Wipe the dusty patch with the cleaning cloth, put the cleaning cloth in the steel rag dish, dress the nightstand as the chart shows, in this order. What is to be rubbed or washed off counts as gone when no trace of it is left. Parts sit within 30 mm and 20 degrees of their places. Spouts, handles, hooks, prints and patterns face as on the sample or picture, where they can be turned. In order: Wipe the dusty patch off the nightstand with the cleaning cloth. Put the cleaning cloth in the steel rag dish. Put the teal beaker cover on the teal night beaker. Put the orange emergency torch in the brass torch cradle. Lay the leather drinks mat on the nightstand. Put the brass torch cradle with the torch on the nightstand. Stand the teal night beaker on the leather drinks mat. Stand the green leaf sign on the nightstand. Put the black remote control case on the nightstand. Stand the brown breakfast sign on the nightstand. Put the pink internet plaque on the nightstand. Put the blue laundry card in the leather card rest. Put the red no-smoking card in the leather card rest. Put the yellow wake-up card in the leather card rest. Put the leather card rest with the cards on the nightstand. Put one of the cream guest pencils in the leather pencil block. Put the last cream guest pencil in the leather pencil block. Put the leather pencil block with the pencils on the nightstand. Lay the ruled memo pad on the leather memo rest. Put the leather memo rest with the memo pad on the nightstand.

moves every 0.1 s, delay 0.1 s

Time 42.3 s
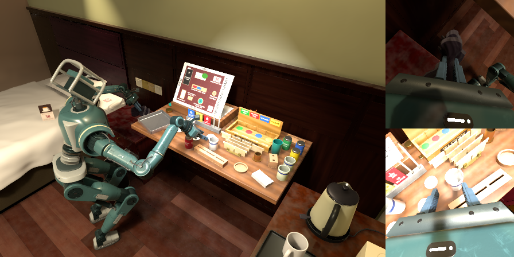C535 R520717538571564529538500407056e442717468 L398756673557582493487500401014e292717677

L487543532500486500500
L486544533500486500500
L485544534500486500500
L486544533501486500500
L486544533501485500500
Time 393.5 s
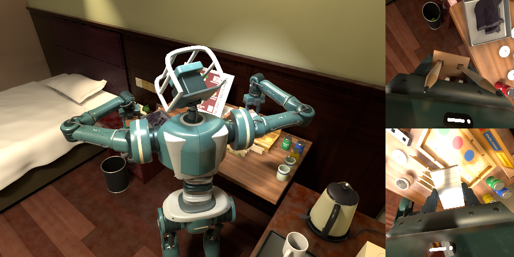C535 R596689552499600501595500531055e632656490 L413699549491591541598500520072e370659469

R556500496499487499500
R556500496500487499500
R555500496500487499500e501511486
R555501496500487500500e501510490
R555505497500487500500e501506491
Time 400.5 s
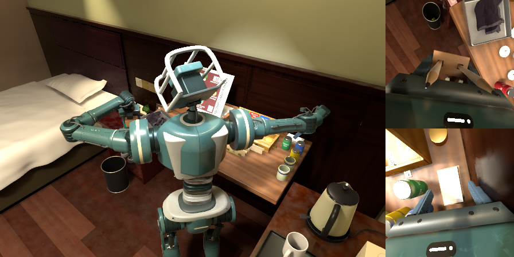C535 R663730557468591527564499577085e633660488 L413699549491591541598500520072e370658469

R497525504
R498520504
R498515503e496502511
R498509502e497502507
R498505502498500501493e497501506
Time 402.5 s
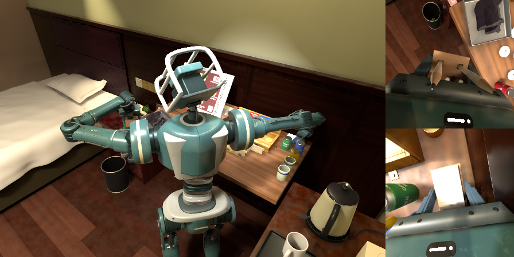C535 R662739558468591528564499577068e632660492 L413699549491591541598500520072e370659469

R498475498499500501500 L483517505
R499467494 L476524508
R501470489500500500500e506500474 L470531510
R503477484 L467533511
R501475482 L465535511
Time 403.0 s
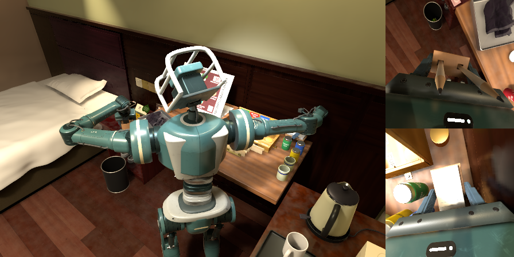C535 R662725554468591526564500577068e634660481 L400713554492591541598500520072e369663465

R496467484 L466535512
R490457490 L466535512
R485451496 L466535512
R482447501 L465536512
R481446504 L465536512
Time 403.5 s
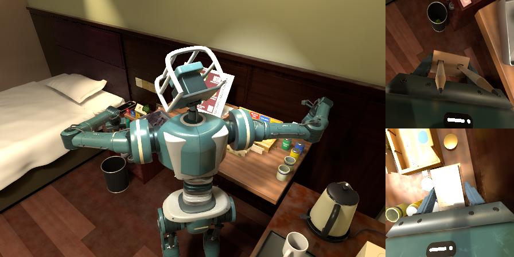C535 R656703550468591527564500577068e635660471 L382732560492591541598500520072e370668466

R480446505e499501505 L466536512
R480447505 L467534512e506511514
R480447506 L470531511e507510516
R478447506 L473527510
R474451506500500500500 L481520507
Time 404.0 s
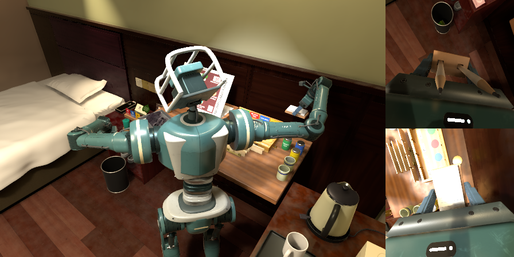C535 R647677552468591526564500577068e634658477 L366748565492591541598500520072e374674473

R468455507 L489512505
R460465510 L495503503
R453476511501500500500
R448487512 L500499500
R446495512
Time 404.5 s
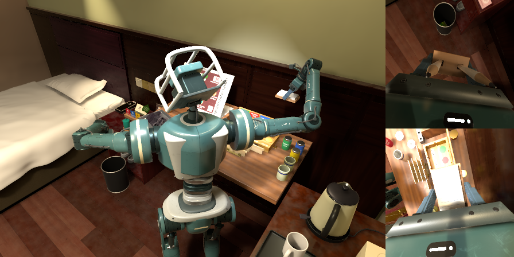C535 R623659557469591527564499577068e633656484 L362753567491591541598500520072e375676475

R445499513
R445500513
R445500513
R444500513
R445499513
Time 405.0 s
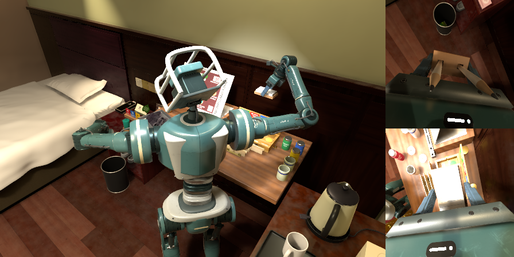C535 R597659563468591527564500577068e631654492 L362753567491591541598500520072e375676475

R445499512
R445499512e488490527
R445500513e486488529
R446499513e483488531
R446500512e480490533
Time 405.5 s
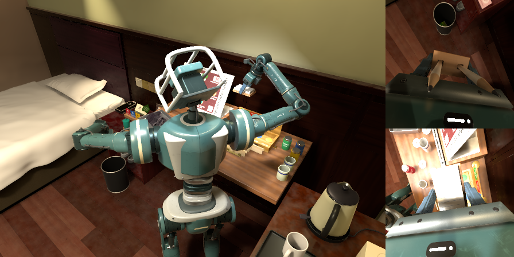C535 R565659571468591526564500577068e624649508 L362753567491591541598500520072e375676475

R449499512e479488530
R454499510e479490527
R467499507
R480499505
R492498502
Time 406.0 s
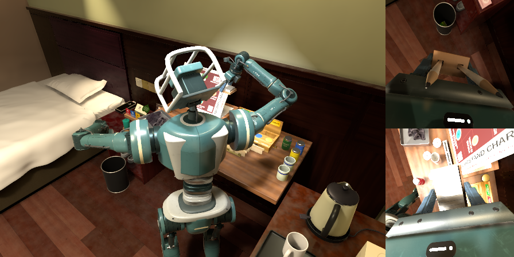C535 R544659576468591526564500577068e615644521 L362753567492591541598500520072e375676475

R498499500
hold
hold
hold
hold
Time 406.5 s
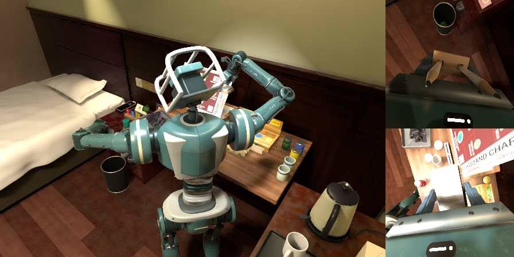C535 R543659576468591527564500577068e614644521 L362753567491591541598500520072e375676475

R501499499
hold
R501499499
hold
hold
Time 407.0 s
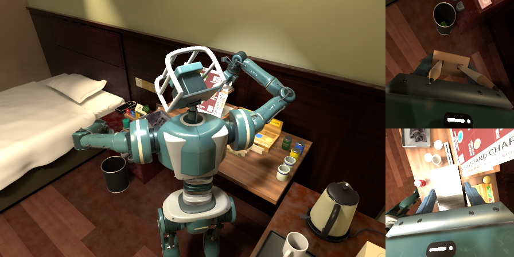C535 R544659576468591526564500577068e615644521 L362753567491591541598500520072e375676475

hold
B500501499
B501503498
R500499500 B501504497
B501506496
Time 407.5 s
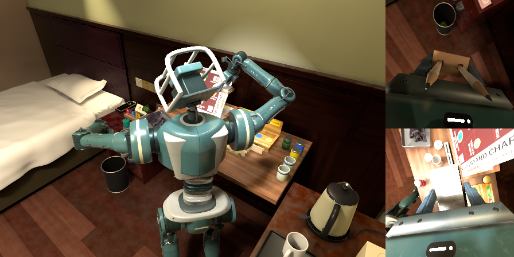C535 R543659575468591527564500577068e614644520 L361753568492591541598500520072e374676476

B502508495
B503510494
B503512493
B503514492
B504516491
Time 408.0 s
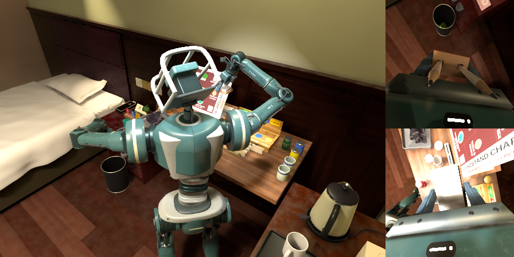C535 R541659575468591527566500575068e610644518 L359753571493591541598500517072e369676479

B504517489
B505518488
B505520487
B505522487
B506524486
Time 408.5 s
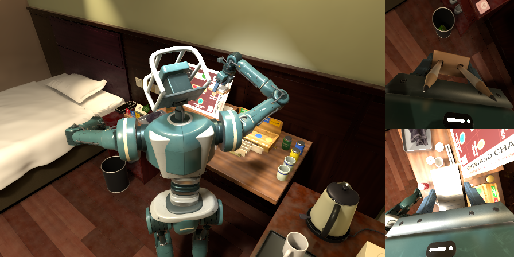C535 R537659574470591529569500572068e603644514 L355753577494591542599500513072e360676485

B506525484
B507526483
B507528482
B508530482
B508531481
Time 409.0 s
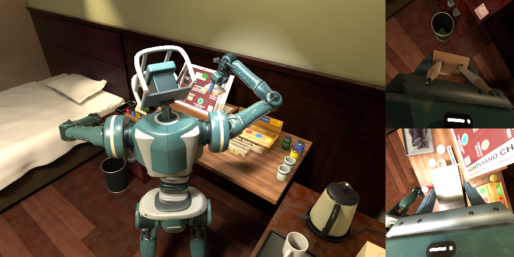C535 R530659572471591530573500568068e592644508 L348753587497591542600500507072e348676495

B508532480
B508533479
B509534479
B509535479
B509536478
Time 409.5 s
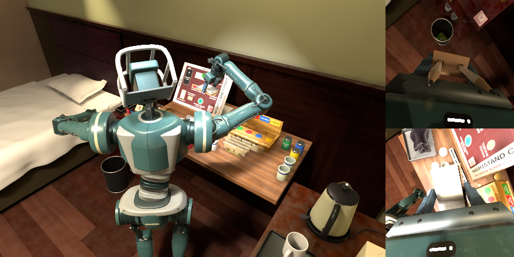C535 R520659571474591533579500562068e578644503 L341753601500591542600500499072e334676508

B509537477
B510538476
B510539476
B511540475
B511540475
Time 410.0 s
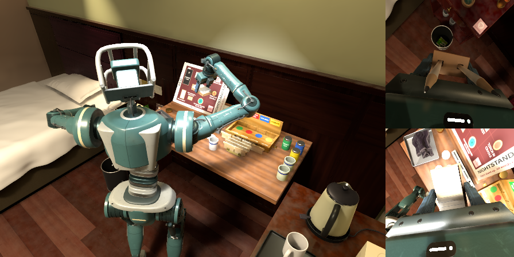C535 R510659570477591535584500555068e562644497 L334753616504591542600500490072e319676524

B511540475
B510540475
B510541474
B511542473
B511542474
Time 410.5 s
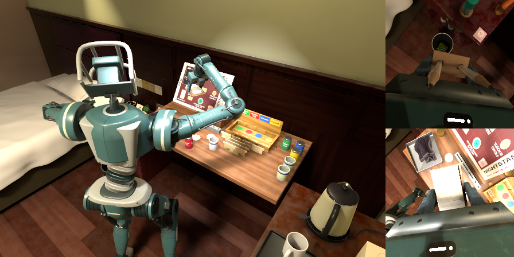C535 R501659571480591537588500547068e544644493 L329753631507591541598500482072e305676543

B511542474
B511542474
B511542474
B511542474
B511542474
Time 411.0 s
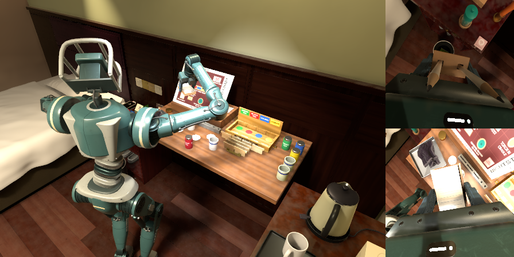C535 R489659572484591539593500538068e525644491 L324753651512591540596500472072e292676563

B511541474
B511541475
B510540475
B510540475
B510539475
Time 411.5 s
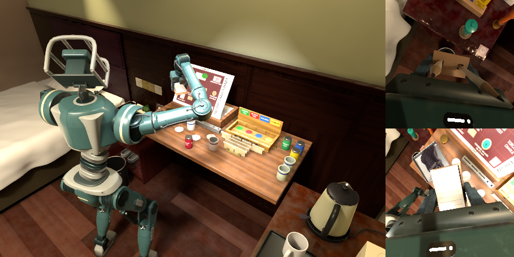C535 R479659575487591540596500530068e507644490 L322753667515591539593500464072e282676584

B510538476
B510537477
B510537477
B509536477
B509536478
